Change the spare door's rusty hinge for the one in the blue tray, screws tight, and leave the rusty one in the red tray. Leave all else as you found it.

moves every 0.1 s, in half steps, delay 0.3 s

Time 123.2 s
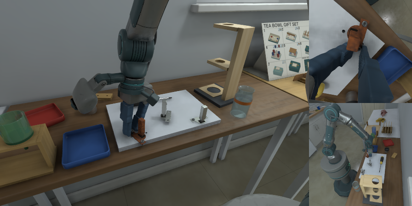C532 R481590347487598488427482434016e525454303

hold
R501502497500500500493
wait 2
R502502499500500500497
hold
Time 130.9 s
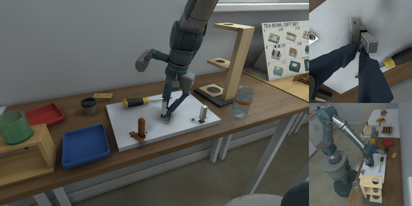C532 R512587376484598508411482541009e540454309

R499502498
hold
R501498497
hold
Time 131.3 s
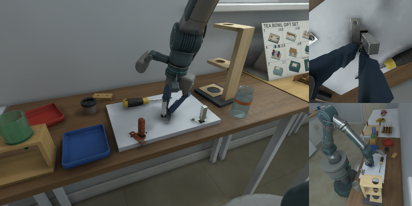C532 R512588376484598507411482541009e540454310

hold
hold
R499498498501500502505
hold
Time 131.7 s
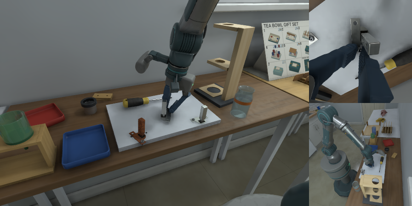C532 R512588376484598508411482541009e540454309

R501498497500500500500
hold
hold
R501494497
R502490499
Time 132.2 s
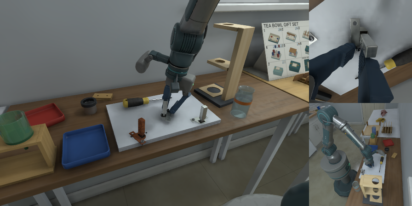C532 R512588376484598508411482541014e540454309

R503488498
R505492497
R504494495
R504496495
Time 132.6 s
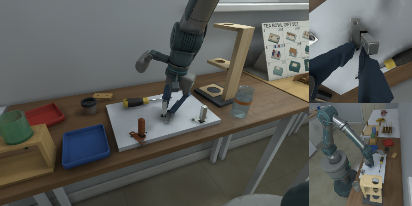C532 R512587376484598508411482541014e540453309

R504496495
R505496497
R503494498
R503494498
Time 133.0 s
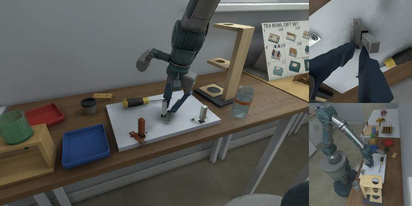C532 R513586375484598508411482541014e541453308

R505494497
R505492497
R504480502
R503466508500500500506
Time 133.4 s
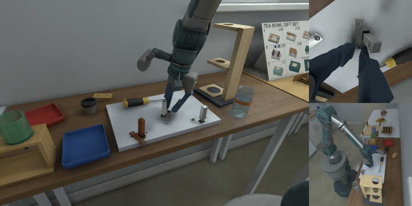C532 R513586375484598508411482541014e541453307

R502452518
R500448526500500500508
R500452526
R500464519
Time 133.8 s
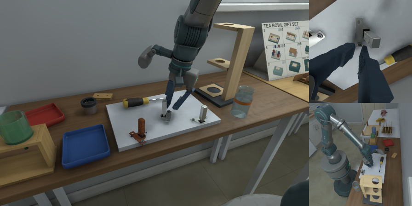C532 R514582376484598508411482541014e542452306

R499480510
R499492503
hold
hold
